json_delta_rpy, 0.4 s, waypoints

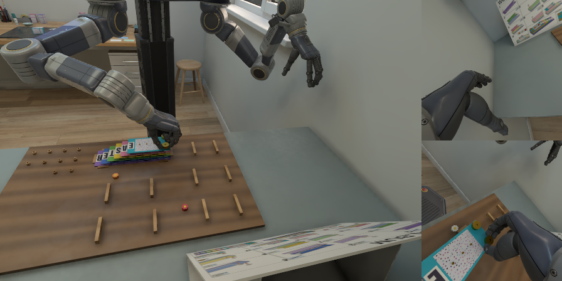R 481 -155 873, 0 0 -100, -6 100 0, 17, tips 15 31 124, 24 63 126, 7 63 126, -9 41 66, -22 40 59. L 495 337 1032, 4 1 -100, -99 -10 -4, 96, tips 15 12 123, 21 -106 124, 4 -106 125, -13 -107 122, -28 -104 102. Base. Camera 1000 -305 1311, -67 41 -62, 47 88 8

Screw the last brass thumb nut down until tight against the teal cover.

{"right": {"position": {"x": -0.7, "y": 0.3, "z": -0.7}, "rotation": {"roll": -0.3, "pitch": -0.1, "yaw": -33.3}, "grip": 0.00, "thumb": {"thumb_x": 0.9, "thumb_y": 10.2, "thumb_z": -3.6}, "index": {"index_x": -1.2, "index_y": -8.1, "index_z": -2.3}, "middle": {"middle_x": -1.0, "middle_y": -6.9, "middle_z": -2.1}, "ring": {"ring_x": 0.0, "ring_y": 0.0, "ring_z": -3.0}, "little": {"little_x": 1.0, "little_y": 0.0, "little_z": -3.0}}, "left": {"position": {"x": -0.1, "y": -0.3, "z": 0.1}, "thumb": {"thumb_x": -0.1, "thumb_y": 0.0, "thumb_z": 0.0}}}
